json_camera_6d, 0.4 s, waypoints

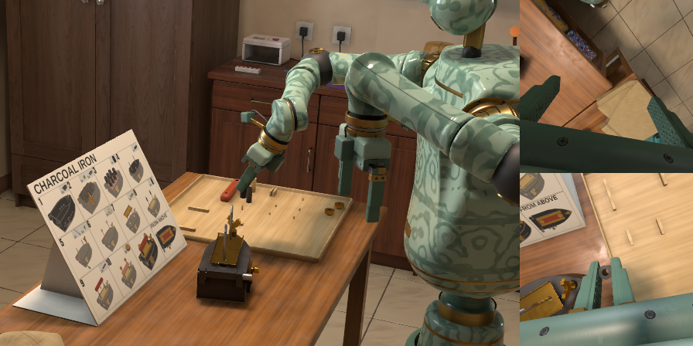R -37 26 1982, -49 73 47, 41 -28 87, 13. L 164 47 1449, -6 94 34, 29 34 -89, 110. Base. Camera 1635, 6 -94 -33
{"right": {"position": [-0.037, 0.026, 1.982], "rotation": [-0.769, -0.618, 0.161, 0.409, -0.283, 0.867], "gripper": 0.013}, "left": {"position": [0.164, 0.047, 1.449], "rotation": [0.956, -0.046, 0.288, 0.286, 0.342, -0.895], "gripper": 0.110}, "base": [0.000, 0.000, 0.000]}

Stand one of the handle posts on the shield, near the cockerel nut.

{"right": {"position": [-0.035, 0.030, 1.839], "rotation": [-0.789, -0.603, 0.117, 0.350, -0.285, 0.892], "gripper": 0.008}, "left": {"position": [0.165, 0.047, 1.449], "rotation": [0.956, -0.047, 0.288, 0.286, 0.344, -0.894], "gripper": 0.110}, "base": [0.000, 0.000, 0.000]}
